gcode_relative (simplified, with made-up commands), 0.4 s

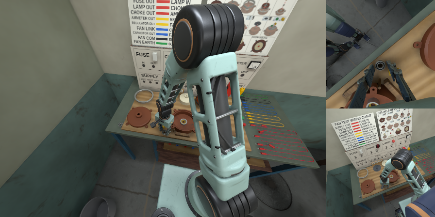R 336 207 47, 0 0 -100, 41 91 0, 45. Base. Camera -5 150 722, 61 12 -78, 19 -98 0

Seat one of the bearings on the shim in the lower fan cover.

G91 G1 X-0.7 Y-0.2 Z-0.4 A-0.1 B0.5 C0.0 S30.3
